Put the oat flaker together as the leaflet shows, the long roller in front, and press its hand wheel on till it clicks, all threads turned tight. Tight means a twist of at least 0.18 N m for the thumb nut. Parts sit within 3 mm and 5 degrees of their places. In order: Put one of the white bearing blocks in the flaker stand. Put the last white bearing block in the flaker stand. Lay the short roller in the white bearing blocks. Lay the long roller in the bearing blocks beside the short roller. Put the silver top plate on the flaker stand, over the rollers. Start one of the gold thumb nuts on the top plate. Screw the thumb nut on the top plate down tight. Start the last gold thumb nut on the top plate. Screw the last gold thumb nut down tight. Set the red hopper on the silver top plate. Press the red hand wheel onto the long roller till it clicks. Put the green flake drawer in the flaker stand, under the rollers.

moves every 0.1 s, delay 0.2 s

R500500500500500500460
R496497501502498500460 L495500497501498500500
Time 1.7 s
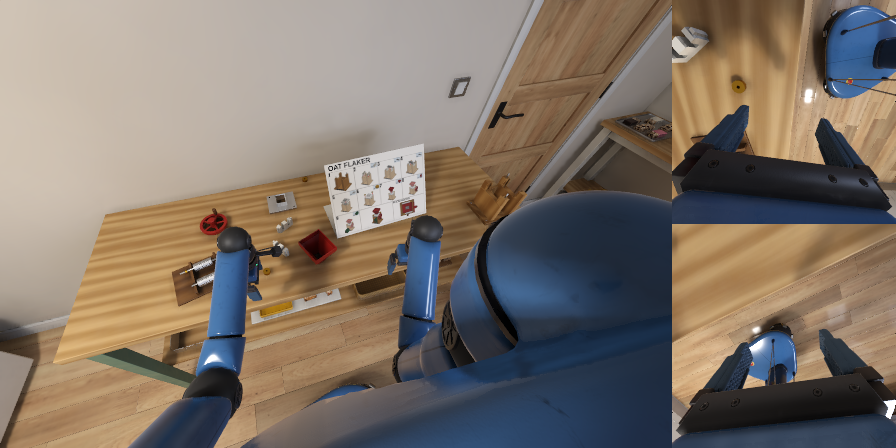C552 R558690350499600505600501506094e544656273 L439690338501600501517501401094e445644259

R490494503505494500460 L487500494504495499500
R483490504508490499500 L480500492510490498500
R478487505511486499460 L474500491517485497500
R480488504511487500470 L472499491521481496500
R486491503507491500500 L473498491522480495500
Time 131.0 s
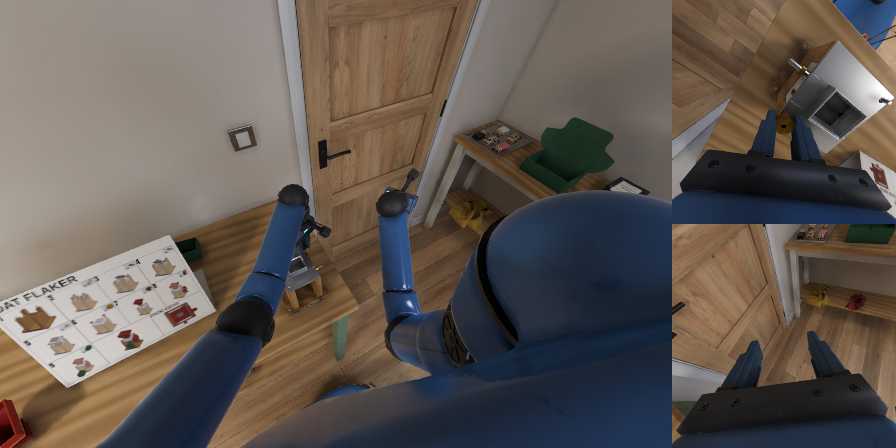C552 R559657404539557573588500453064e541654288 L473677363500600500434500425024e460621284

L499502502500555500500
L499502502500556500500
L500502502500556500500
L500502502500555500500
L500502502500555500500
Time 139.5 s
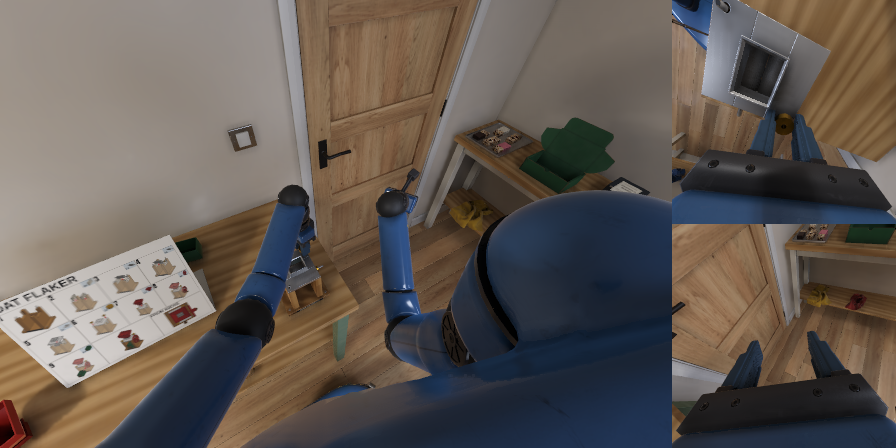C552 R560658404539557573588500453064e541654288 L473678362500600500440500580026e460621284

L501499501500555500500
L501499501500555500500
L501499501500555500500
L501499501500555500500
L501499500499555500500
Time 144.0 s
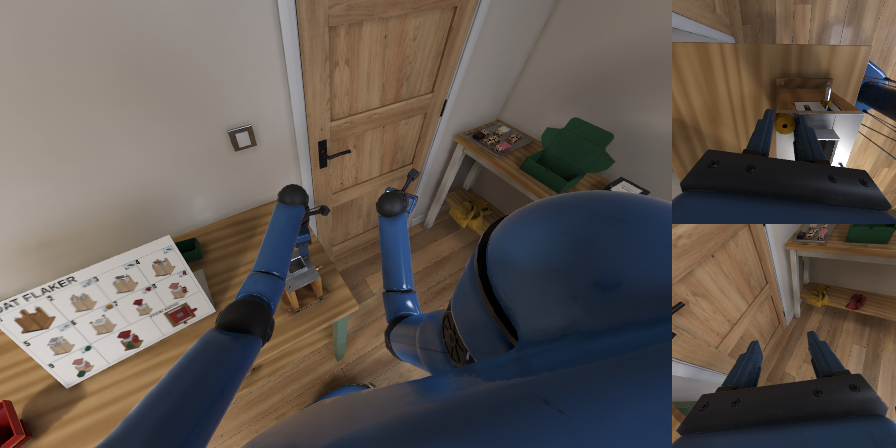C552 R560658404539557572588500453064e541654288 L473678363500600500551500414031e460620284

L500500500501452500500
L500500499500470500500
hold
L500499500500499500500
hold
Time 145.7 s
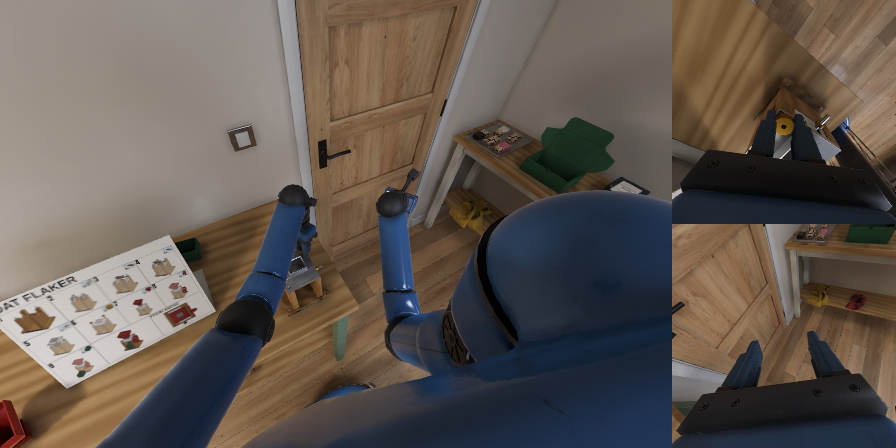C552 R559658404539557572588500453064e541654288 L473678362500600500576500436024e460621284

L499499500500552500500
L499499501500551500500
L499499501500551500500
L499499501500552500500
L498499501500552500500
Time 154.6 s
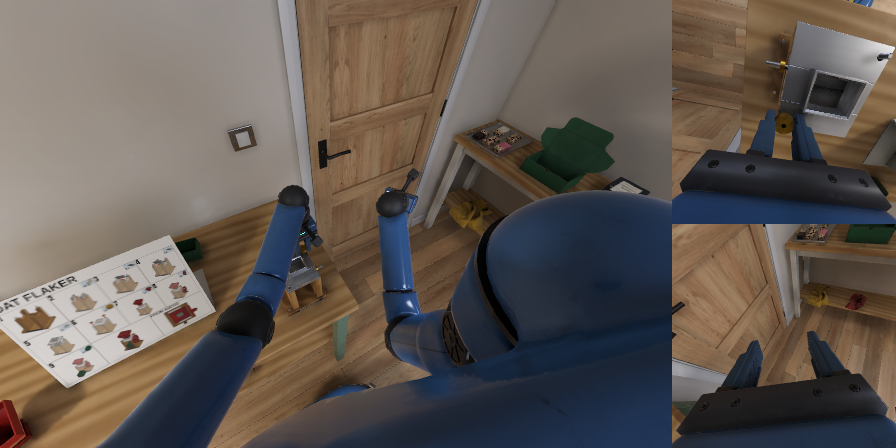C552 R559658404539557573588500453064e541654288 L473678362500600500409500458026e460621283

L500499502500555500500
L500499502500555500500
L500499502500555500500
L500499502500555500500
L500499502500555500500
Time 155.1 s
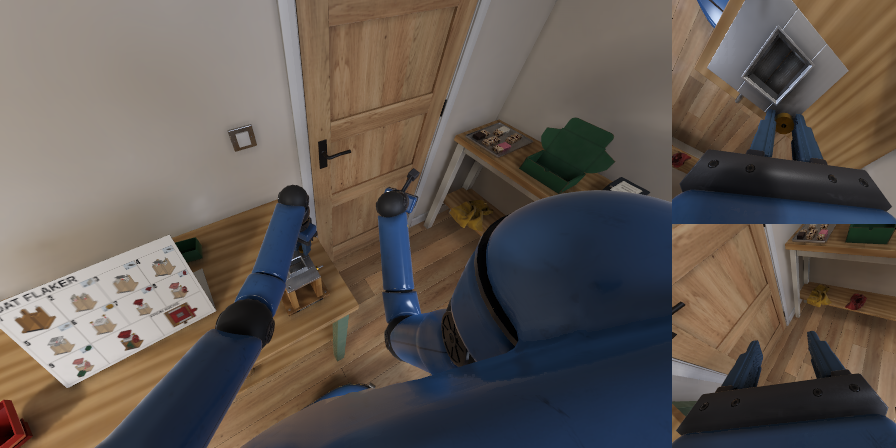C552 R560658404539557573588500453064e541654288 L473678362500600500418500557026e460621284

L500499502500555500500
L501499501500555500500
L501499501500555500500
L501499501500555500500
L501499501500555500500
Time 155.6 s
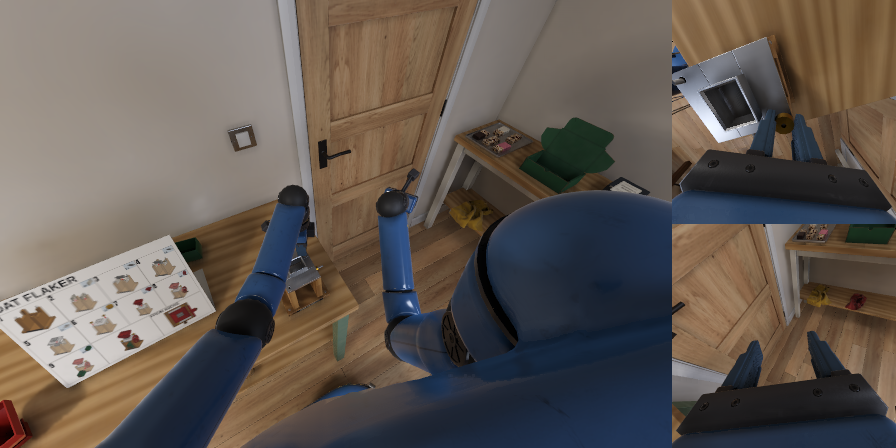C552 R560658404539557572588500453064e541654288 L473678362500600500509500600026e460621284

L501499501499555500500
L500499501499555500500
L500499500500555500500
L500499500500542500500
L500499500500520500500
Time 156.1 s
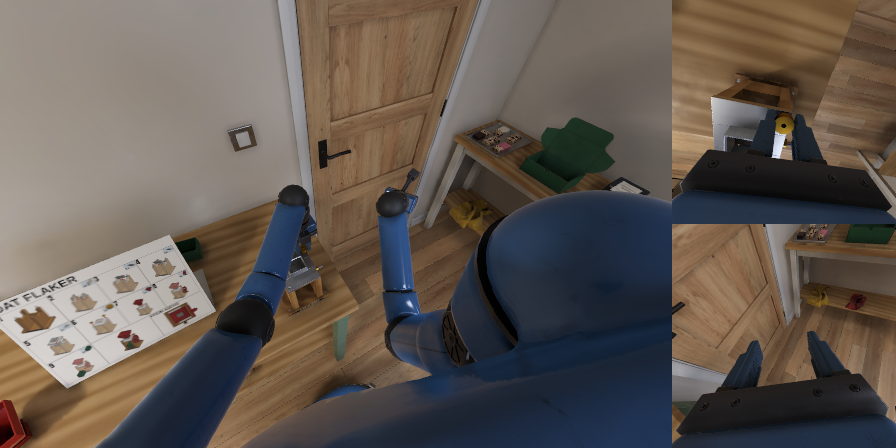C552 R560658404539557572588500453064e541654288 L473678362500600500594500533026e460621284

hold
hold
L500499500500500500510
L500499500500500500505
hold
hold
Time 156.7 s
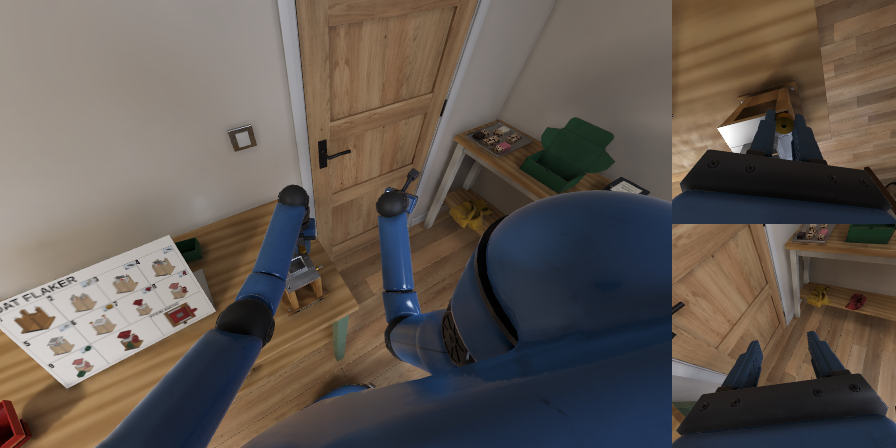C552 R559658404539557572588500453064e541654287 L473678362500600500600500505026e460621283

L500499500
hold
L500500499500497500500
L500500499500479500500
L500500499500460500500
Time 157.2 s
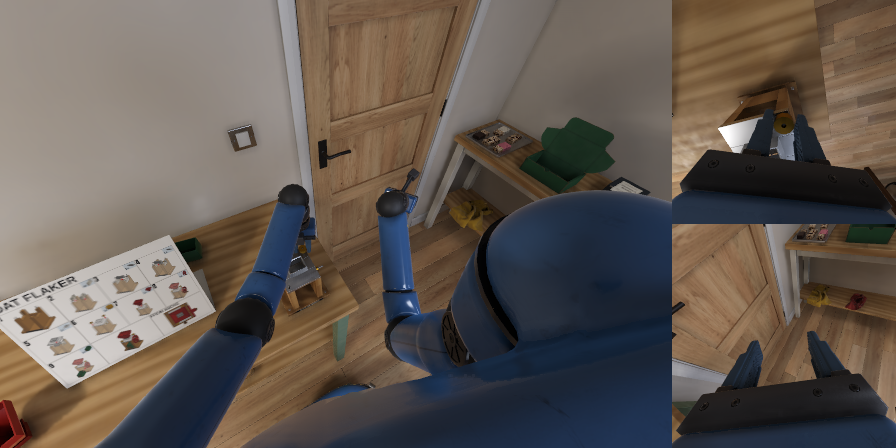C552 R559658404539557572588500453064e541654287 L473678363500600500600500506031e460621284

L500500499500451500500
L500500499500449500500
L500499500500449500500
L500499500500450500500
L500500500500450500500
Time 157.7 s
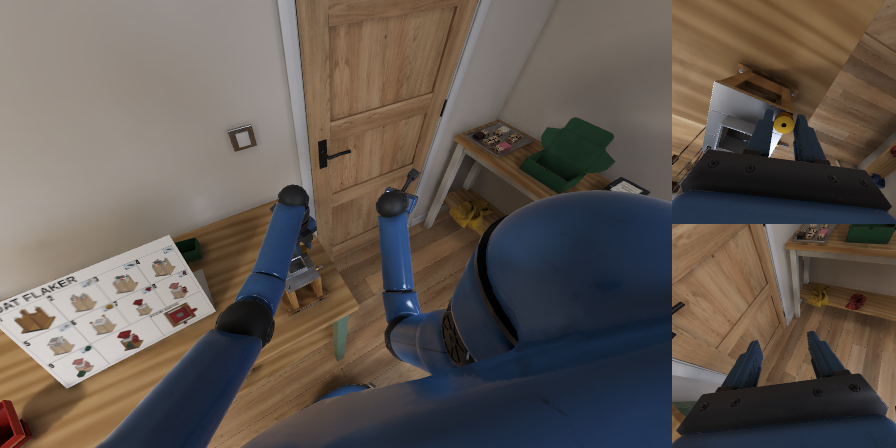C552 R559658404539557572588500453064e541654288 L473678362500600500566500575031e460621283

L500500500500449500500
L500500500500449500500
L500499500500450500500
L500500499500450500500
L500500499500449500500
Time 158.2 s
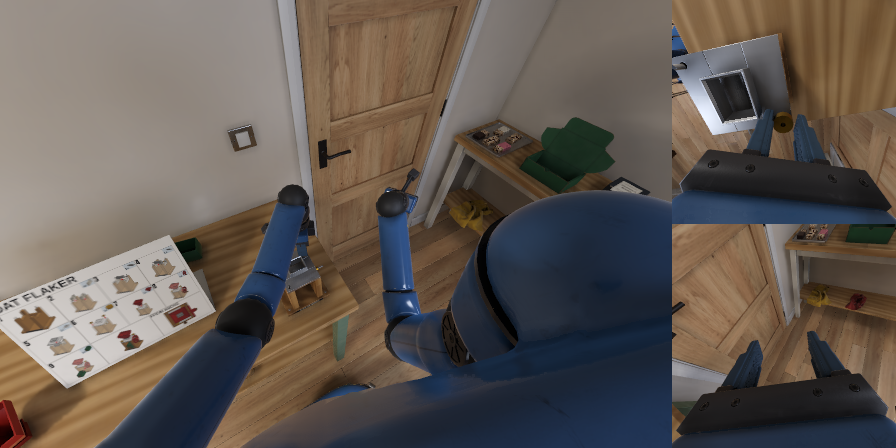C552 R559658404539557572588500453064e541654287 L473678362500600500476500597031e460621283

L500500499500449500500
L500499500500450500500
L500499500500450500500
L500499500500450500500
L500500500500449500500
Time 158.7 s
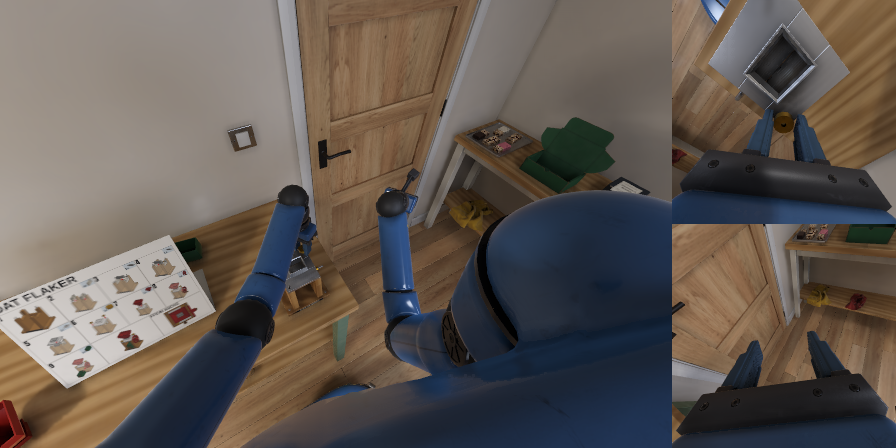C552 R559658404539557572588500453064e541654288 L473678362500600500404500528031e460621283

L500500500500453500500
L500500500500471500500
L500500500500490500500
hold
L500499499500500500500
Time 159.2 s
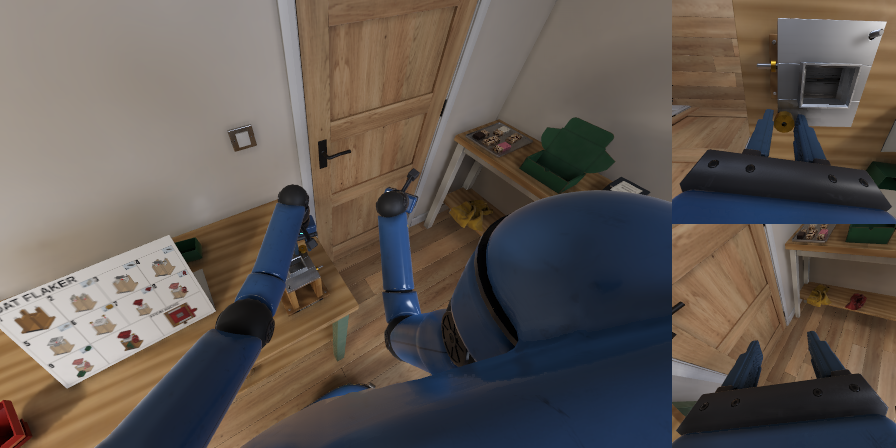C552 R559658404539557572588500453064e541654287 L473678362500600500407500464031e460621283

hold
hold
L500500500500500500490
hold
hold
hold
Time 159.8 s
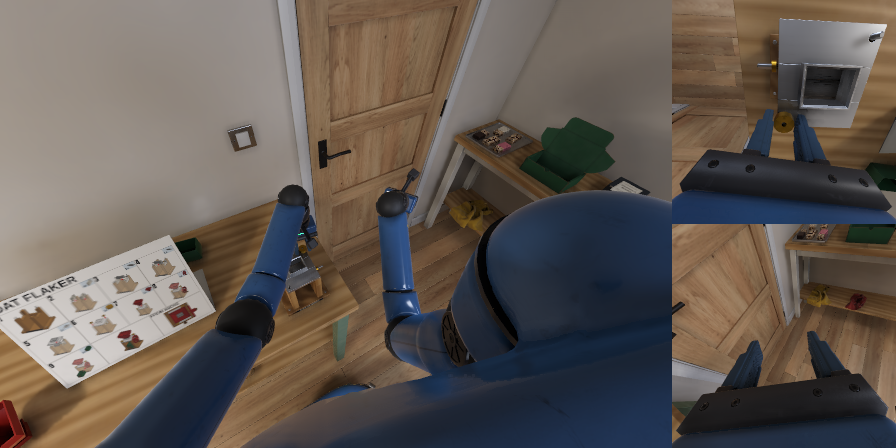C552 R559658404539557572588500453064e541654288 L473678362500600500407500464030e460621283

hold
hold
L500500500500504500493
L500500500500521500504
L500500500500539500500
L500499500500547500500
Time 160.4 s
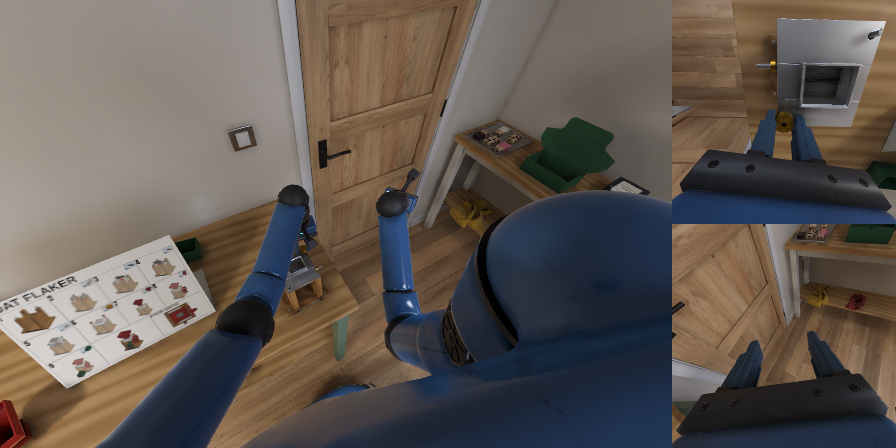C552 R559658404539557572588500453064e541654288 L473678362500600500405500470025e460621284

L500499500500548500500
L500499500500548500500
L500499500500549500500
L500499500500549500500
L500499500500549500500
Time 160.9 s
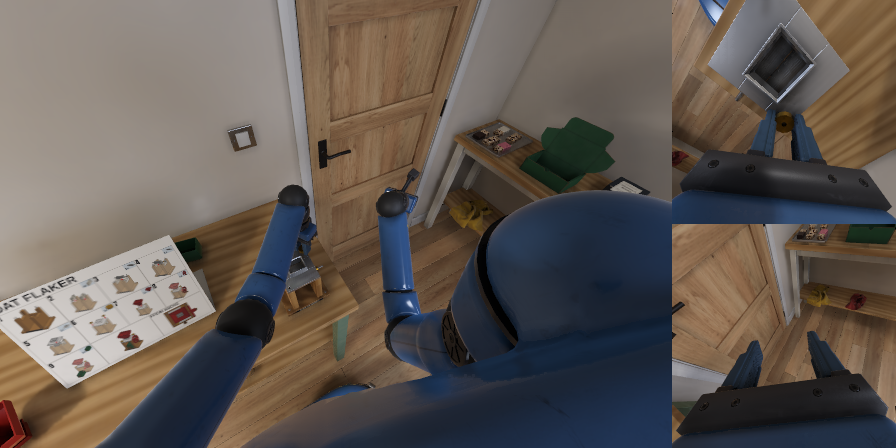C552 R559658404539557572588500453064e541654288 L473678362500600500416500555025e460621283

L499499500500549500500
L499499500500548500500
L499499500500548500500
L499499500500549500500
L500499500500550500500
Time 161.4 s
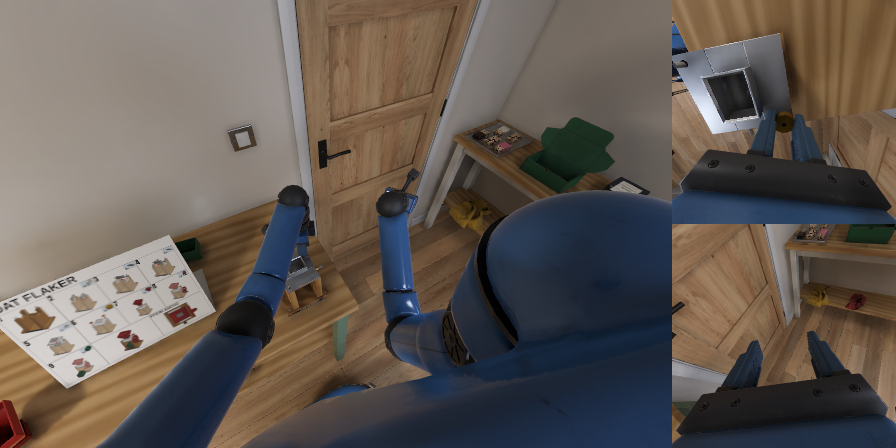C552 R559658404539557572588500453064e541654288 L473678362500600500493500600025e460621283

L500499500500547500490
L500500500500529500500
L500500500500510500500
hold
L501500500500501500494
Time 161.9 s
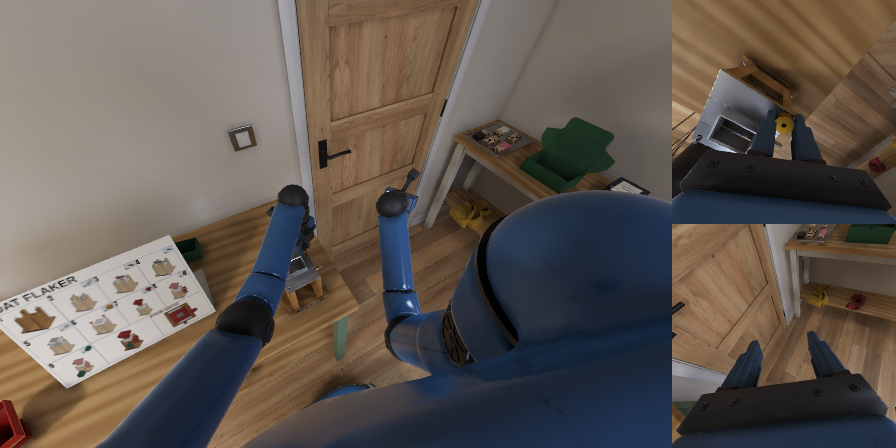C552 R560658404539557572588500453064e541654288 L473678362500600500560500580024e460621283

hold
hold
L501500500500511500500
L501500500500520500500
L500500500500516500500
L500500500
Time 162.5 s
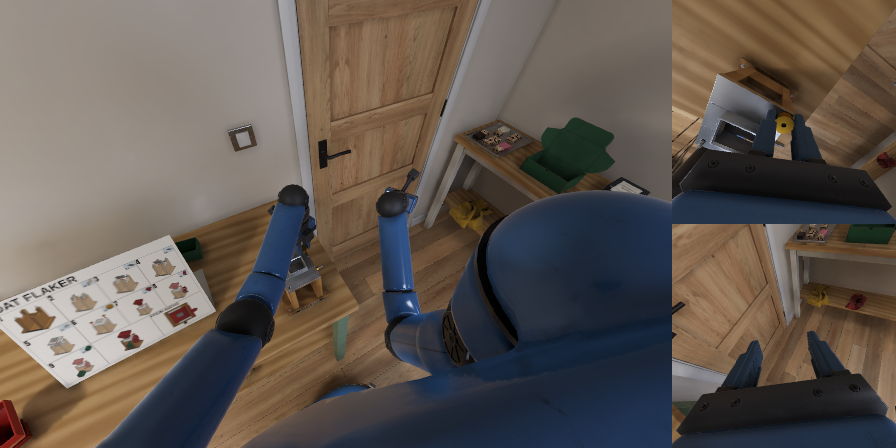C552 R560658404539557572588500453064e541654288 L473678362500600500571500571025e460621284

hold
hold
R500500500500500500485 L500500500500502500510
L500500500500501500508
L500500500500501500500
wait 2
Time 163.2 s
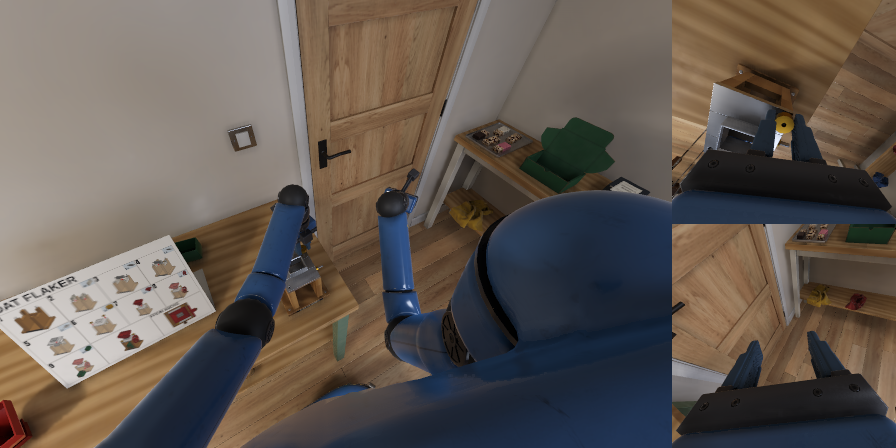C552 R560658404539557572588500453064e541654288 L473678362500600500574500567025e460621284

hold
R498496503 L500494500
R494491509501499501500 L500484500
R489483518501498502500 L496475497
R483474528501498503500 L489470493501498500500
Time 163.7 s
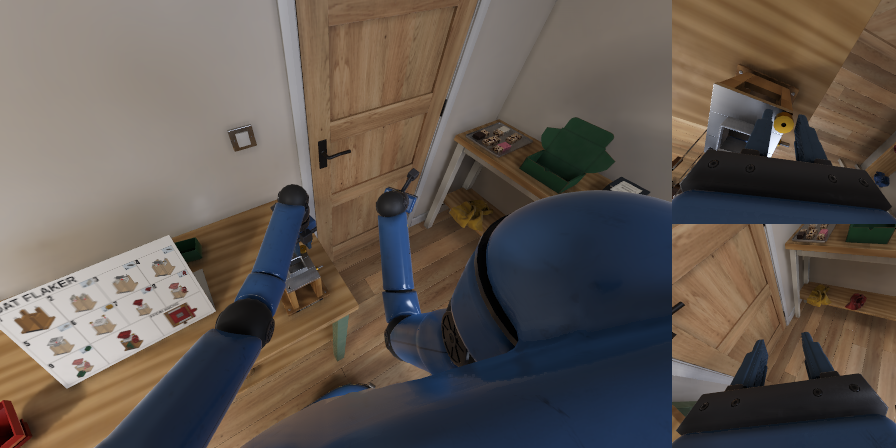C552 R559657405539557572588500453049e541654288 L473677362500600500575500566033e460621283

R480469533501497504500 L480476489505497500500
R479469533502497503500 L470488485511496500500
R479469532502496503500 L464497482517496501500
R479468531501496503500 L461498482524496502500
R480467532501496502500 L460497481528496503500
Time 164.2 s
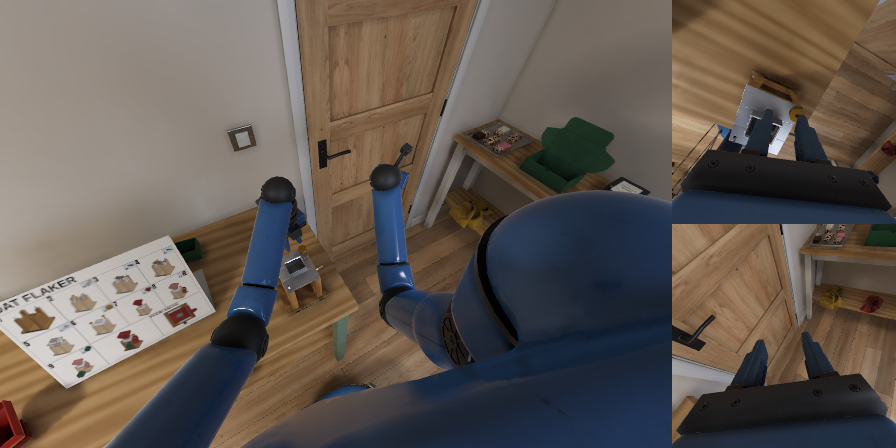C552 R550644419532557575590505457049e538647304 L465665358500600509572494569033e456630276

R480467533501496502500 L457496480530496505500
R480468533500496502500 L453495479530496508500
R481472530500496501500 L450494477528496511500
R485477524 L449493475526495513500
R490484516501498500500 L449493473522495516500
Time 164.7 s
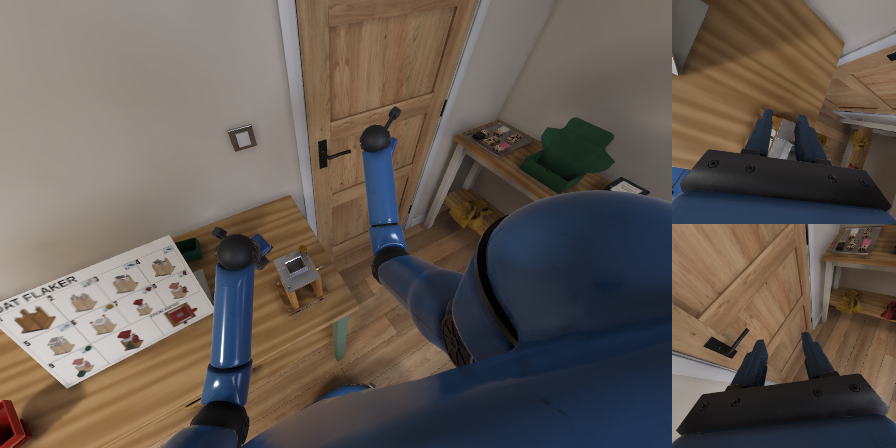C552 R539627438524558578593510464049e534634324 L442663347490582556569465563033e448651243

R495491509 L449494472517494518500
R498496503 L449494471512493518500
L449495470507492518500
L448496469502491517500
L448497468498489514500
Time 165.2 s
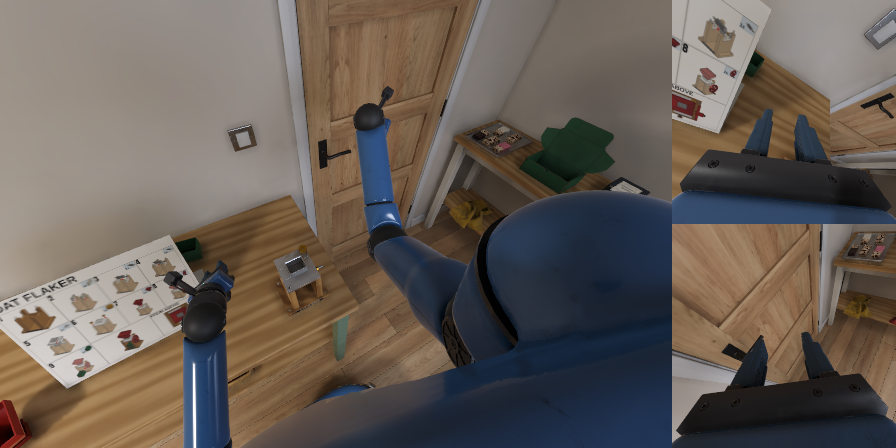C552 R534619446522557579594510467049e532627332 L415659332464551578574464557033e448657212

L448498468494487511500
L448499467492485508500
L449500466490484504500
L450500466489483500500
L450500465489482497500
